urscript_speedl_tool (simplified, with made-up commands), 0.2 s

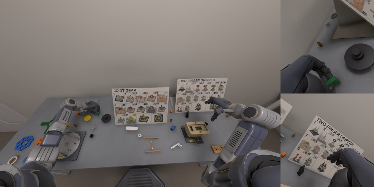R 419 474 318, 2 99 17, 12 -17 98, 96, tips 15 -9 124, 21 102 125, 4 102 126, -13 103 122, -27 100 105. L -375 687 441, 0 100 0, -63 0 -77, 8, tips 15 -36 124, 23 -60 125, 6 -59 125, -10 -40 59, -21 -40 54. Base. Head -3 46. Camera 726, 0 72 70, 100 0 0

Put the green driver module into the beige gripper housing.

right: speedl(in_tool([0.000, 0.000, 0.000, 0.00, 0.00, 0.00]), a=5)
right: rq_move(0)
right: set_thumb([0.000, 0.000, 0.000])
right: set_index([0.000, 0.000, 0.000])
right: set_middle([0.000, 0.000, 0.000])
right: set_ring([0.000, 0.000, 0.000])
right: set_little([0.000, 0.000, 0.000])
left: speedl(in_tool([0.019, -0.002, -0.115, 0.00, 0.00, 0.00]), a=5)
left: rq_move(255)
left: set_thumb([0.000, 0.000, 0.000])
left: set_index([0.000, 0.000, 0.000])
left: set_middle([0.000, 0.000, 0.000])
left: set_ring([0.000, 0.000, 0.000])
left: set_little([0.000, 0.000, 0.000])
set_base([0.000, 0.000, 0.00])
set_head([0.00, 0.00])
